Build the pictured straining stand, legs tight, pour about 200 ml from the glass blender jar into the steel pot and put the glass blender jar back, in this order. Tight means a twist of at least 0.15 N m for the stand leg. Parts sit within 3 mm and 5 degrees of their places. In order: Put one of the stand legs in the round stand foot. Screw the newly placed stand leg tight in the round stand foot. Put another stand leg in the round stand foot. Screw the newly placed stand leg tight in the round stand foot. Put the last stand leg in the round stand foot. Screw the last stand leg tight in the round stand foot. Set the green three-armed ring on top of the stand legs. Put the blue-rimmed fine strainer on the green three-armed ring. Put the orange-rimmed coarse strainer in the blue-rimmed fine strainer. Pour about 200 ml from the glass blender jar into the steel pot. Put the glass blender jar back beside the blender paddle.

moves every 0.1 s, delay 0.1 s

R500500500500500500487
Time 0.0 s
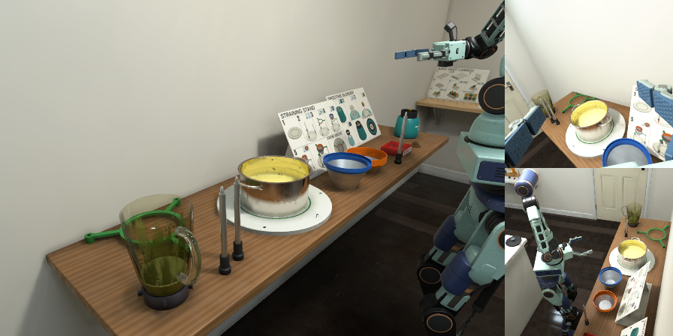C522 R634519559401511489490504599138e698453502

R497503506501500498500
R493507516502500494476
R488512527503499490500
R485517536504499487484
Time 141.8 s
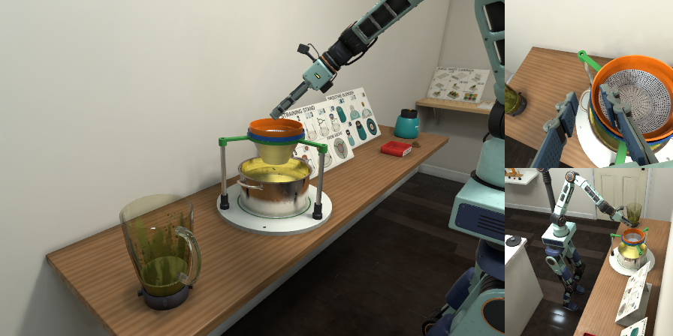C522 R523553502432572514521501598039e601467418

hold
hold
R493503491500496502516
R485506480499493504533
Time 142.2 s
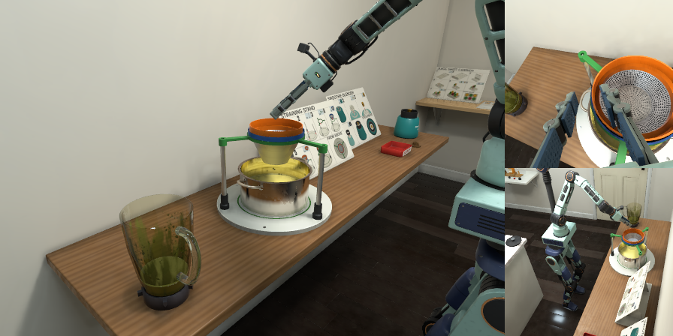C522 R523553502432572514521501598039e601467418

R478509470498490505500
R473512463498487507540e490507502
R471515460498486508500e484511501
R471517460498486507531e480513502
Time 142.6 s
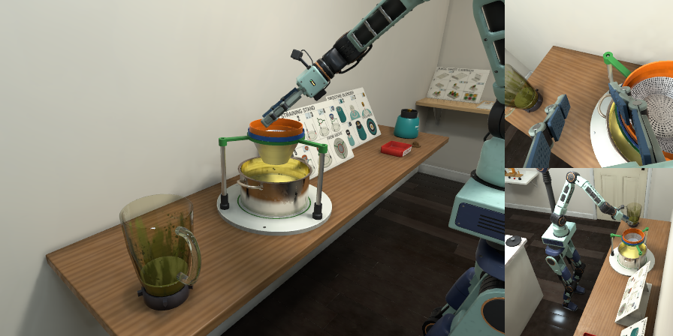C522 R514557490425566502506504600074e599468420

R472519461498486507500e477516502
R472522461498486508525e475521503
R472524461497486508500e474524503
R473523461497486507527e474526503
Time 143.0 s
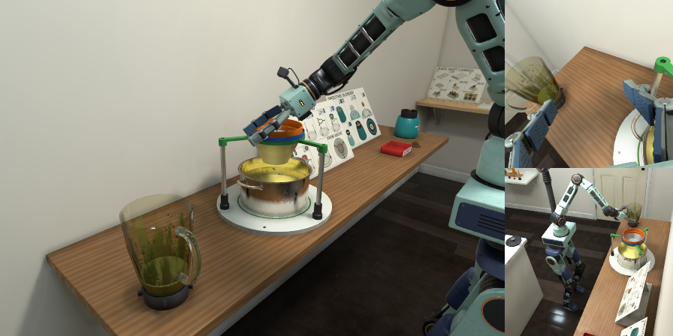C522 R501565473420558484484506599111e590475420

R473523462498486507500e474527503
R473524462498487507500e475529503
R473524462498487507500e475531503
R474523462498487507500e476533504
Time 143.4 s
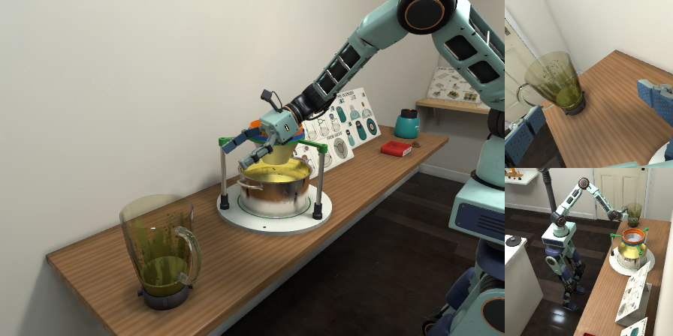C522 R488575456420548465463506593138e579487422

R474523462497487507500e478534505
R474524462497487507500e479537505
R474522463498487507500e481537505
R475521465498487507500e483537506
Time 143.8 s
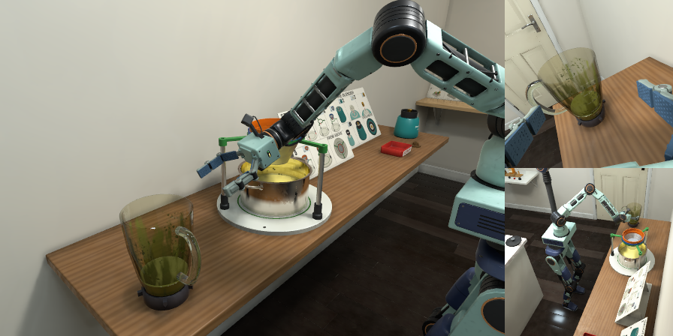C522 R476585440424539448445504583138e569502423

R480517472498490506500e487532505
R487512481499494504500
R494506489500497502500
R498502497500499501500
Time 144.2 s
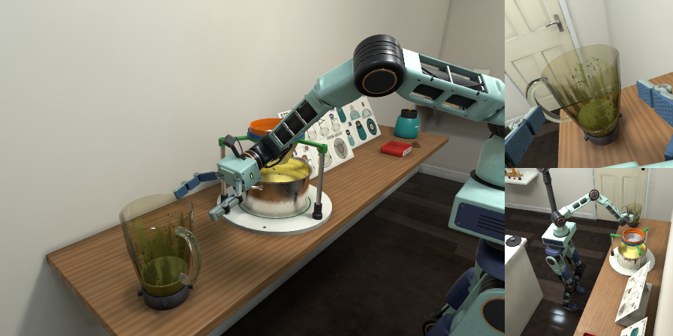C522 R467593428431531435432501573138e563515425

hold
hold
R499508499
R498518498
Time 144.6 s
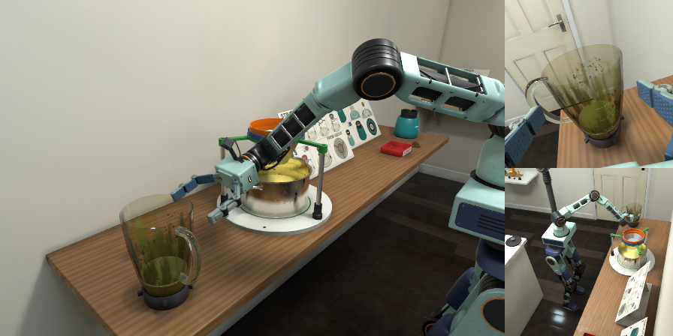C522 R466594427431531435431500573138e563516426

R497529498
R496535497e494528501
R496539496
R496539496
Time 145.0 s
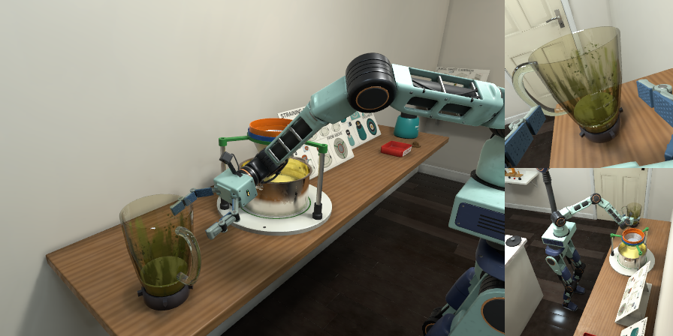C522 R465605426431531435431500573138e561525427

R497535498500501500500
R498532498e497527504
R498525497
R499519498
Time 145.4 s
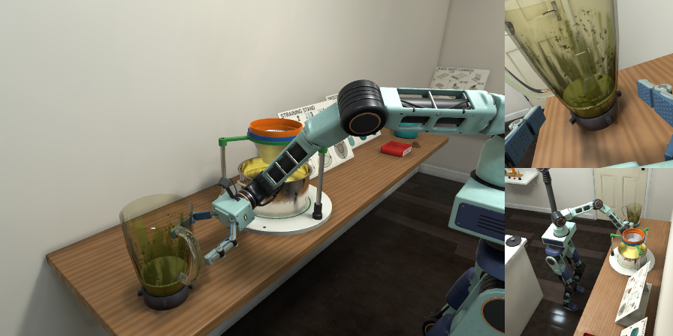C522 R463621424431531434431500573138e559538430

R499510500
R500503500
hold
hold
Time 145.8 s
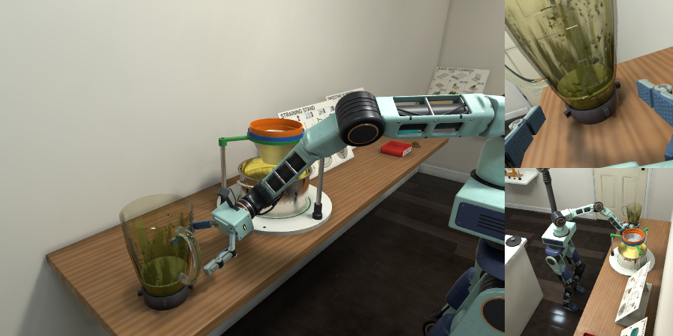C522 R463626424431531435431500573138e559542431

R494502495
R488505489
R484508484e501514495
R482508483e501517495
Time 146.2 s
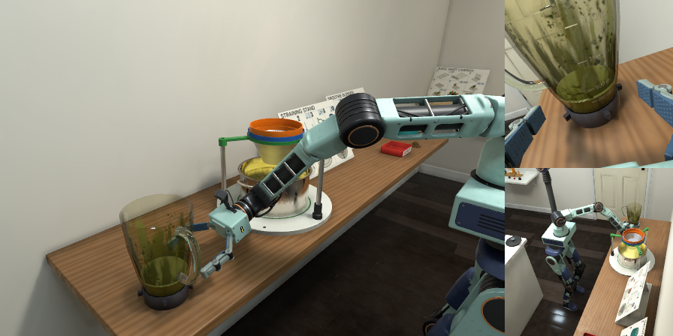C522 R460627421431531435431500573138e559544430

R483508482e500518497
R484507484
R488505488
R493503493
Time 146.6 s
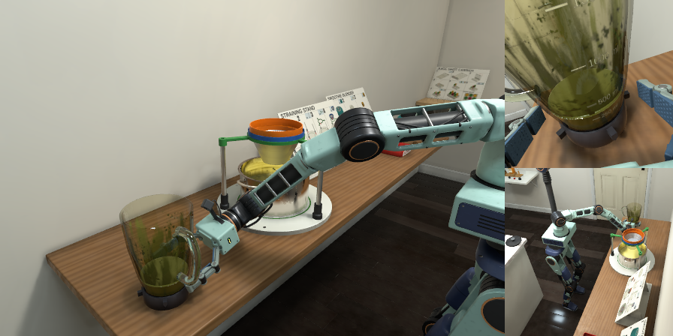C522 R452630414431531434431500572138e559552429

R496501496
R499501498
hold
R500500500500500500460
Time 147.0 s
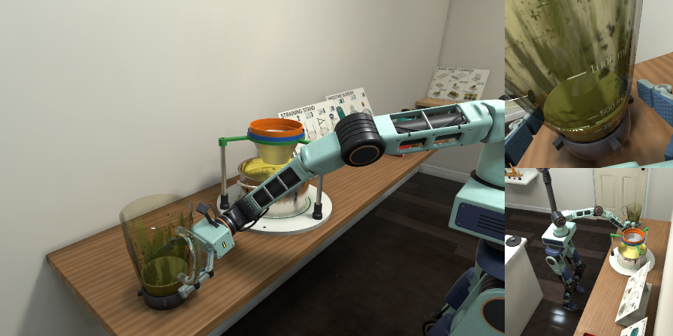C522 R450631412431531435431500573138e560554429

R500500500500500500460
R500500501500500500460
R500500500500500500460
R501500499500500500460
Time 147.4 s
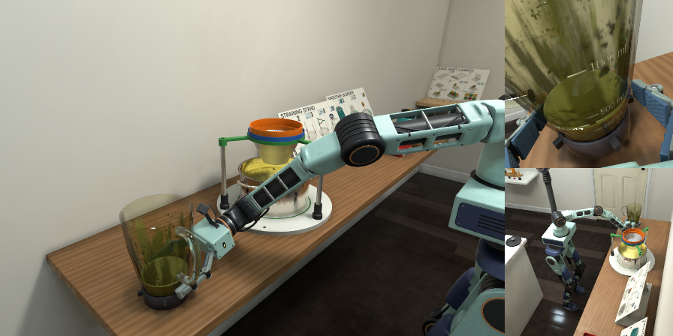C522 R450631412431531435432500573121e560554430

R501500498499500500490
R500500498500500500490
R500500498500500500490
hold
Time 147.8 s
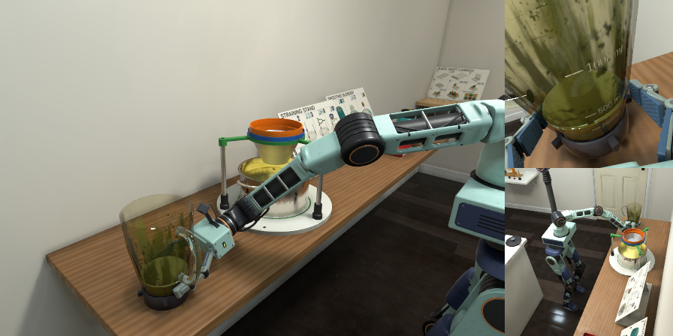C522 R450631413430531435432500573119e560554430

hold
hold
hold
R500500498499500500515
hold
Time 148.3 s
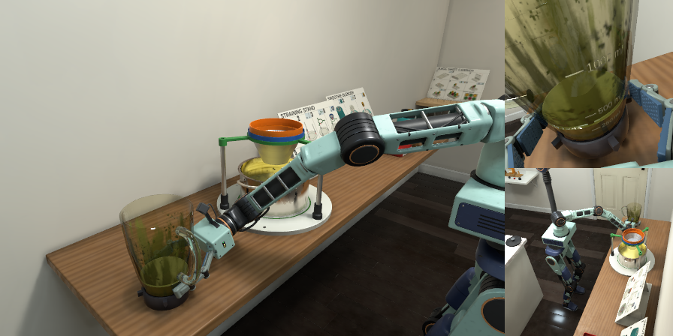C522 R450631413430531435432500573119e560553429

hold
hold
R500499500
R500497498
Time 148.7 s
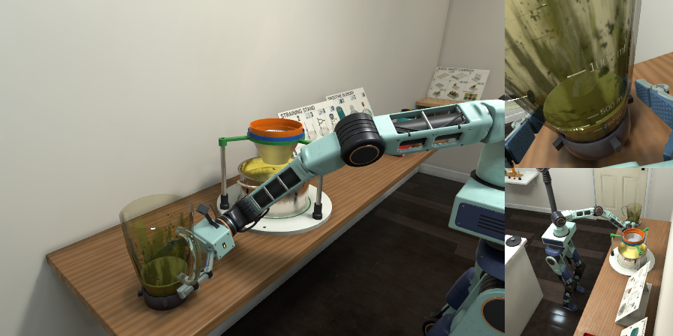C522 R450631412430530435432500573134e560554429

R500496497
hold
hold
R500500501501500500460
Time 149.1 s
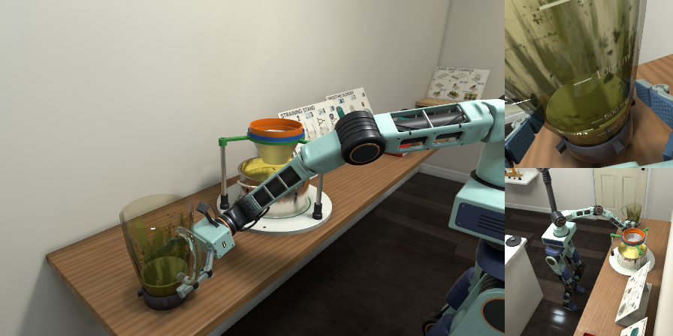C522 R450630411430530435432500573134e559552429

R500500500501500500460
R500500500500500500460
R500500500500500500460
R499500501500500500460
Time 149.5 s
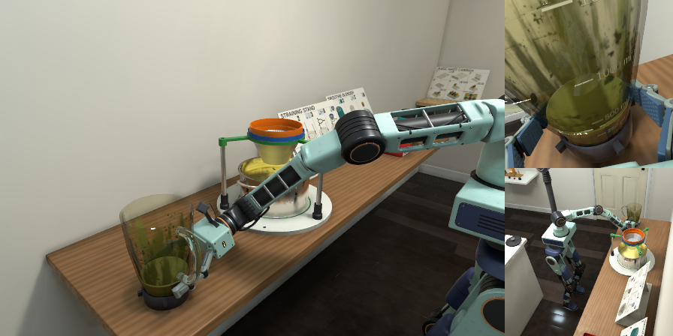C522 R450630411431531435432500573113e559552429

R499500501500500500490
R499500501500500500490
R499500501500500500490
hold
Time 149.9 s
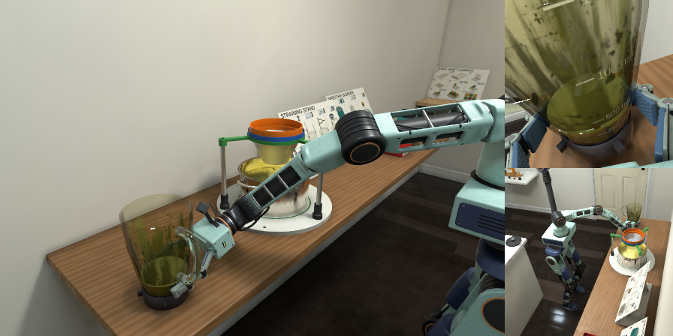C522 R450630411431531435431500573111e559552429

hold
hold
hold
R499492501
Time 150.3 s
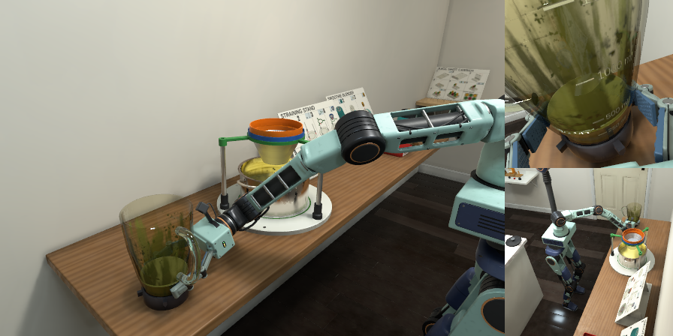C522 R450630411431531435431500573111e559552429

R499484501
R499472500e499479491
R499462498
R500464499
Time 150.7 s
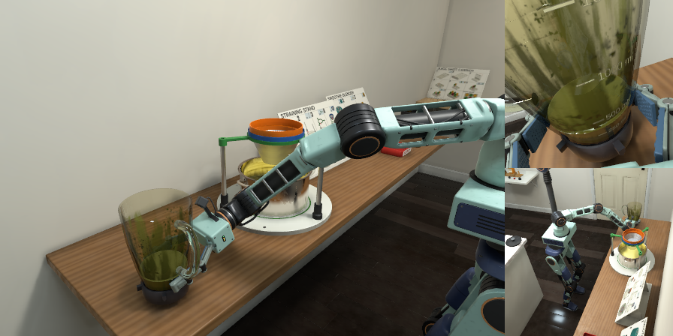C522 R450625412431532435432500573111e559548427

R500473500
R500484500
hold
hold
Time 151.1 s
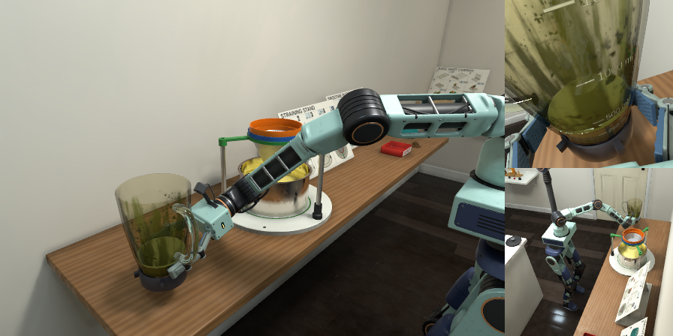C522 R450617411431531435432500573111e559540425

hold
R501494500
hold
R501494500
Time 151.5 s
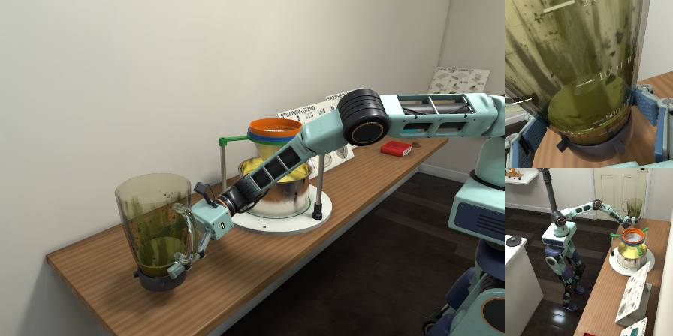C522 R450617411431531435432500573111e559540425

R502493500
hold
hold
R501496500499500499500
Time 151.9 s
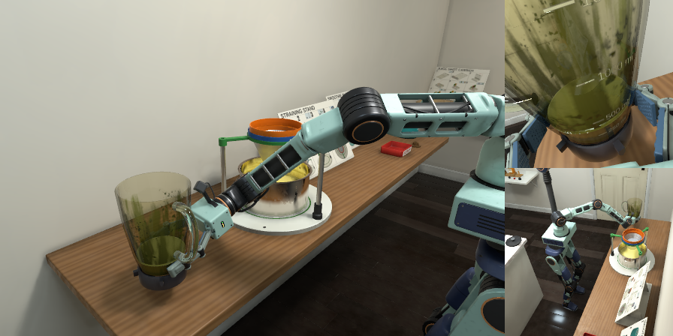C522 R450616411431531435432500573111e559539425

hold
R502495501
R509491503500502501500
R518486505500504500500
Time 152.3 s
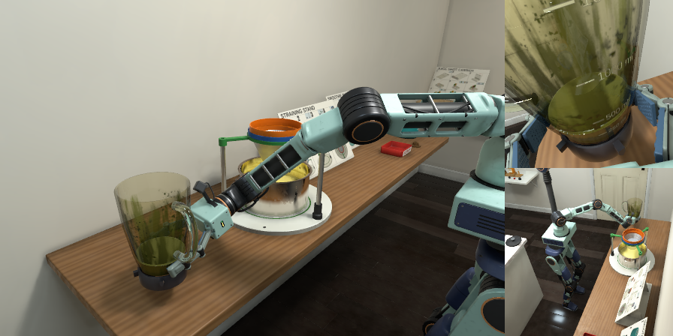C522 R450616411431531435432500573111e559539425

R528479507499506499500e505465483
R534475509498508498500
R536474510494509495500
R536474510490508493500
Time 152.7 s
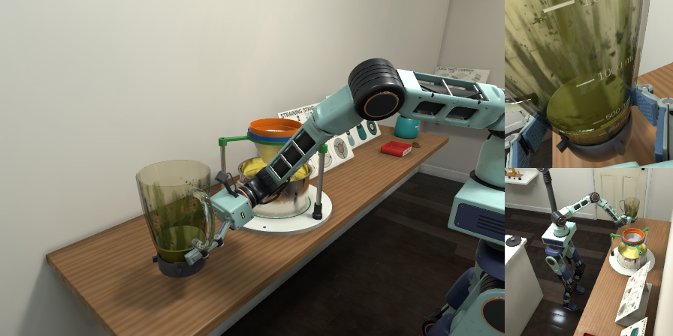C522 R463609415424531443441503581111e562525418

R535475512488507492500e510466503
R533475514487508492500e511468504
R532474515487508492500e512469506
R531474516487508493500
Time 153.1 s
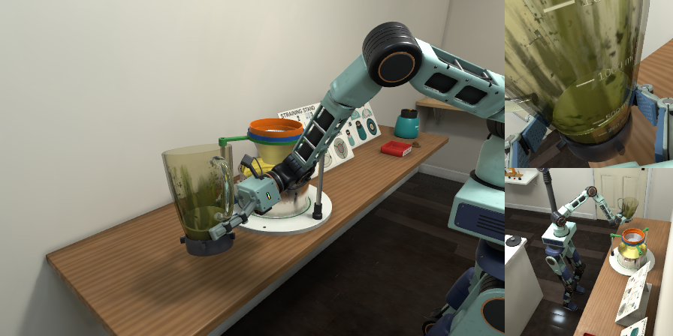C522 R477599420420530448454525585111e567509418

R531474518487508493500
R529475520486508494500
R527475522486508495500e512478513
R526476523486508495500e513478513
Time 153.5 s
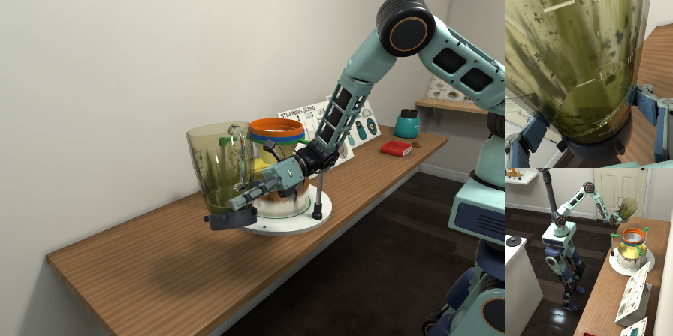C522 R490589427416527453469547583111e572496423

R524475524487509495500e514480515
R523475527487509496500
R521475529486508497500
R520475530486508498500
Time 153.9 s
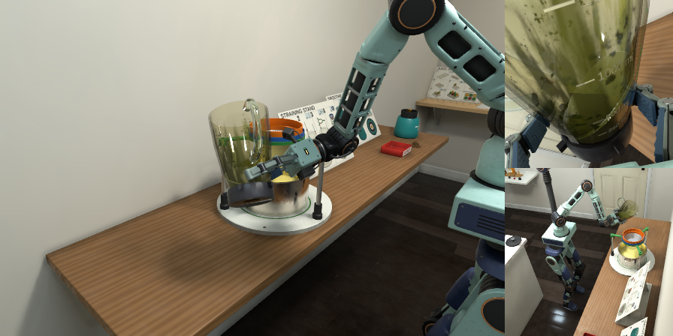C522 R500580438412524460484566574111e578486429

R518475531486509498500
R518475531487509498500e514487515
R516475533487508499500e513488514
R515475535487509499500
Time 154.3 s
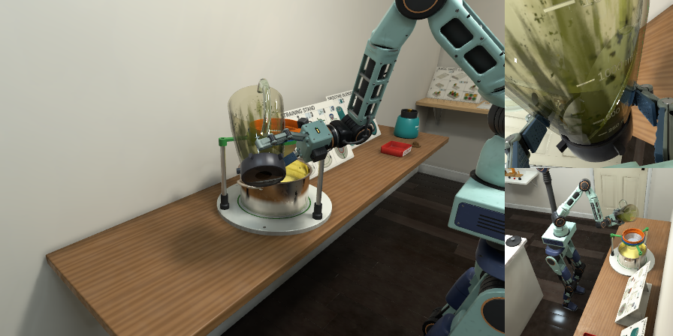C522 R508571451407519467496581558111e584480437

R514476535487509500500
R514477533488508501500
R511481527491506501500
R508484520494505501500
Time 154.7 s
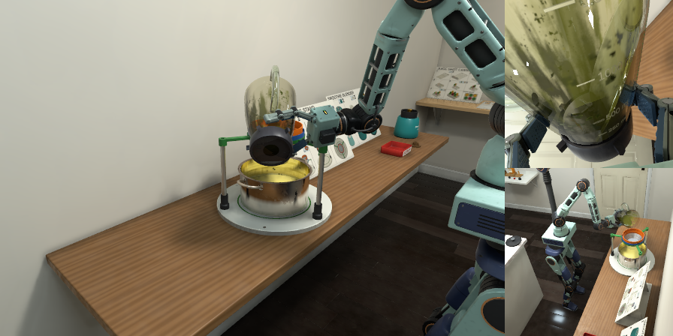C522 R514562466404513476502592539111e590475445

R505490510497503500500
R502494503
hold
R501497500503500501500
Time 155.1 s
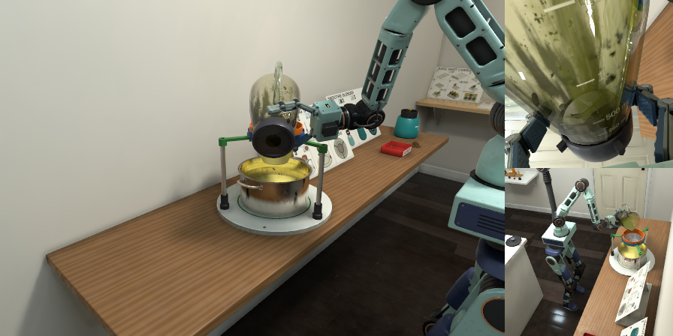C522 R515559470403511479504594534111e593473447

hold
hold
R501497500502500500500
hold
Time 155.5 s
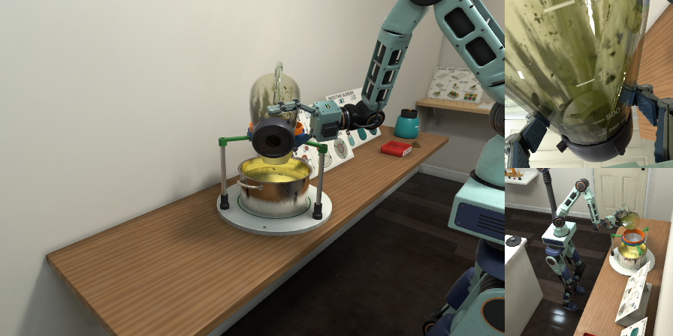C522 R515559470403511479503594535111e593473447

hold
R501491501498500500500e503500498
R501485503495500501500
R502483503495500501500
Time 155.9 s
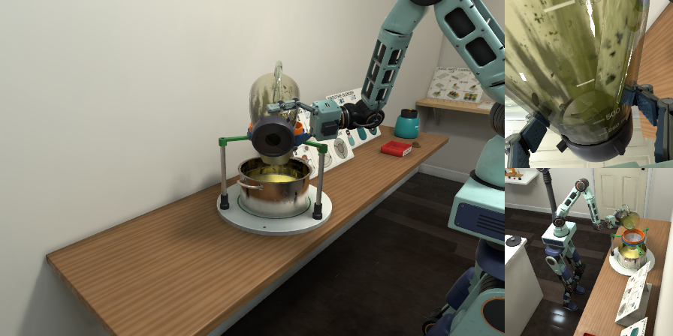C522 R515558470403510478503595531111e593473447

R502485502496500501500
R501489501498500501500
R501493500500500501500
R501495500500500500500
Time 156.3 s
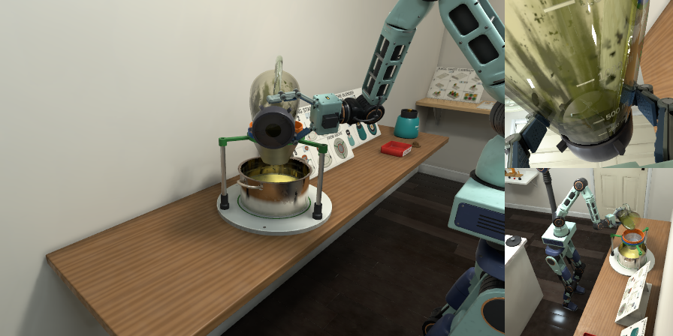C522 R515554471403508478502597524111e596471447

R501494500500500500500
R501493500
R501494500500501500500
R501494500
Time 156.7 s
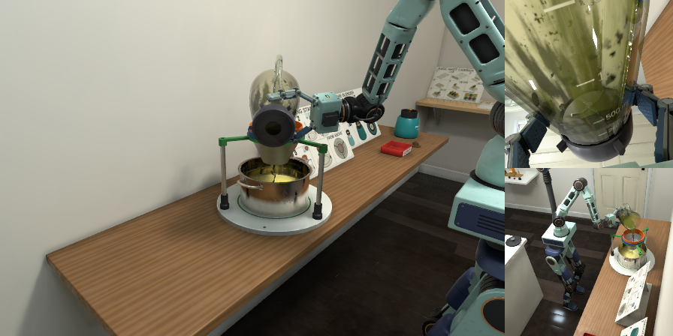C522 R515552471403507478502598522111e597471448

R501494500500500501500
R502494500
R502495501500500500500
R501494501500500500500
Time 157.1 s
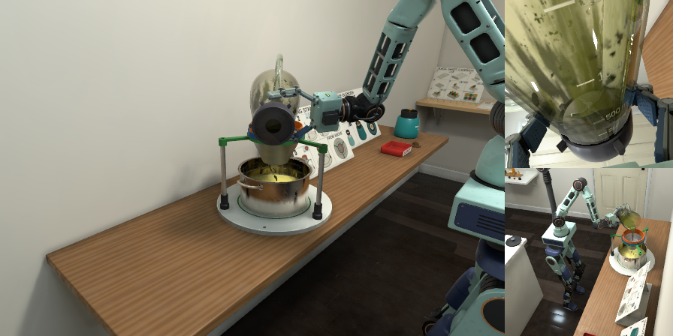C522 R515551472403506478502598519111e597470448

R501494500
R501494500501500501500
R501494500500500501500
R501494501500500500500
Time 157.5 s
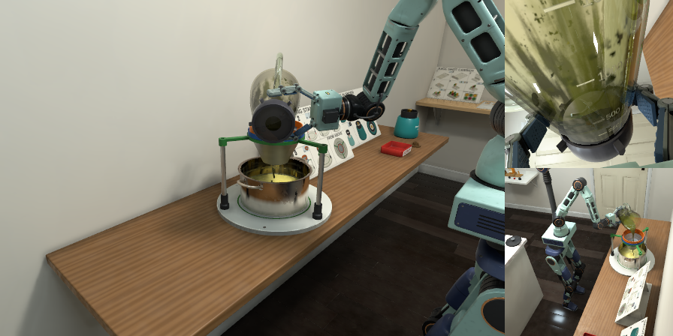C522 R515550472403505478501599517111e598470448

R501494500500500500500
R502494500500500500500
R501495500
R501494501500500500500
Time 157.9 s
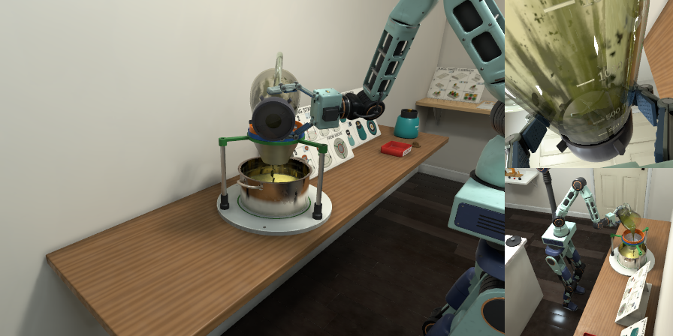C522 R515549472403505478502599514111e599469448

R501494500
R501495500501500501500
hold
hold
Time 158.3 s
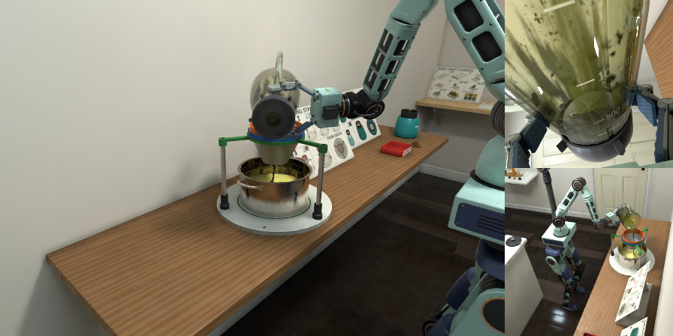C522 R515548472403504478501599512111e599469448

hold
hold
hold
hold
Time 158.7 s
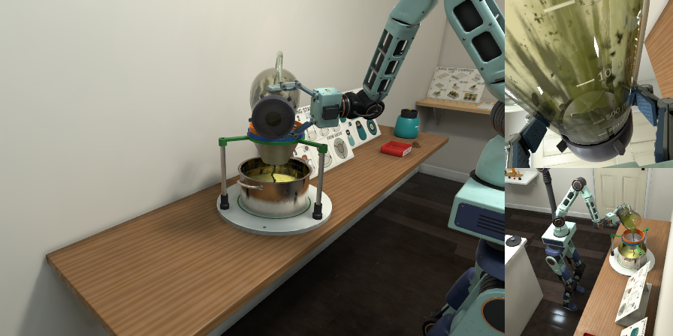C522 R515548473403504477501599512111e599469448

hold
hold
hold
hold
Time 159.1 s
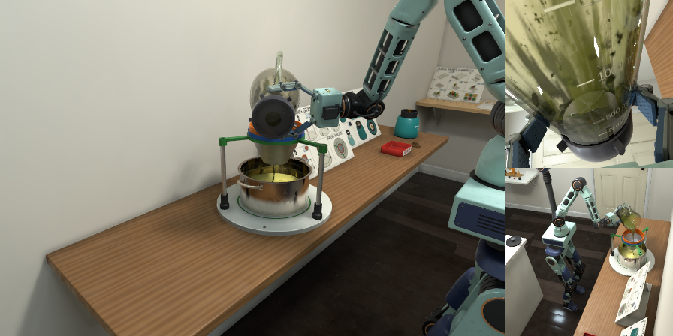C522 R515548473403504478501599513111e599469448

hold
hold
hold
hold
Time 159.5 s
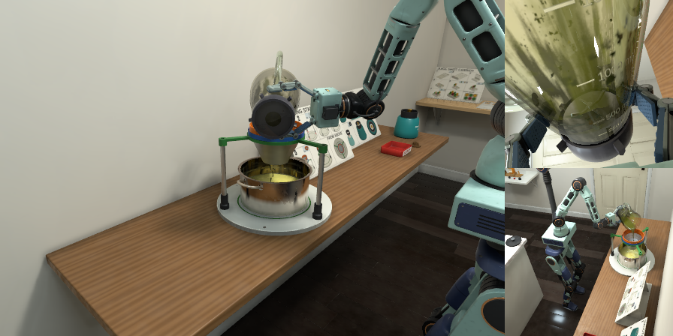C522 R515548473403504478501599513111e599469448

R501498499
R501501498504500500500
R501505498507500499500
R501509497509500499500
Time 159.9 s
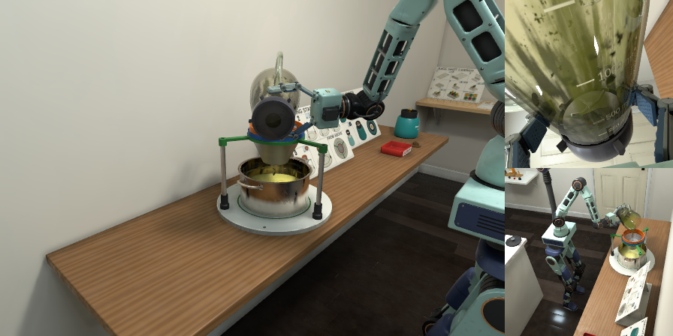C522 R515549472403505478501599515111e599469448

R501513497510500500500e490507497
R501515497511500500500e488509496
R501515496512500499500
R501515492512500498500
